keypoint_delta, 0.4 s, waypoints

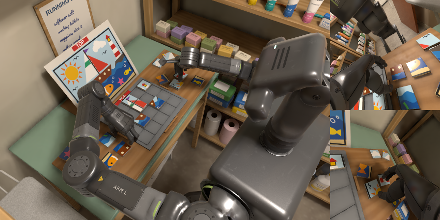R 72 833 824, 1 100 0, -12 0 99, 41, tips 15 19 124, 24 75 126, 7 76 126, -10 40 66, -21 39 60. L -155 839 494, 0 100 1, -91 0 43, 59, tips 15 -10 124, 24 -84 126, 6 -84 125, -10 -40 66, -22 -39 60. Base. Camera 911, 1 80 60, 100 -1 0

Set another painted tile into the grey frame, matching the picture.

R511511541543500501452500498t500490500i500509500m500507500r500500500l500500500 L494506475504500515495500483t500500500i500500500m500500500r500500500l500500500 B500500500
